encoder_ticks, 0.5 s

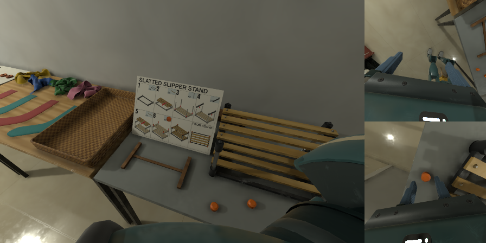R joints 71 107 -122 70 -62 47 -40, 111 -712 855, 0 1 -100, 15 99 1, 46. L joints 117 68 -103 112 -76 98 -136, 399 318 1144, 0 0 -100, 0 -100 0, 110. Torso joints 473. Base. Camera 105 -36 1407, 67 -32 -67, -43 -90 0
2856,3260,664,2846,1346,2585,1588,46,3385,2821,876,3319,1185,3162,497,110,473,0,0,2048

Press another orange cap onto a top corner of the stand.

2895,3185,511,2788,1484,2503,1516,46,3385,2821,876,3320,1185,3162,497,110,473,0,0,2048
